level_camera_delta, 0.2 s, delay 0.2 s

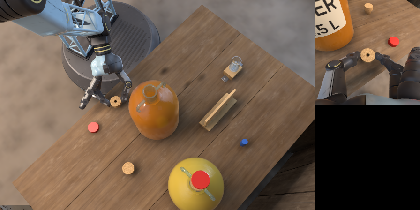R -235 1024 375, 14 62 -77, -98 -3 -21, 36, tips 0 -30 177, 30 121 160, 0 29 179, -30 124 157. Camera 1758, -7 94 32, 100 7 0

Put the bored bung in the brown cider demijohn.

R500488500500500500483t500531486i500488509m500454477r500487511
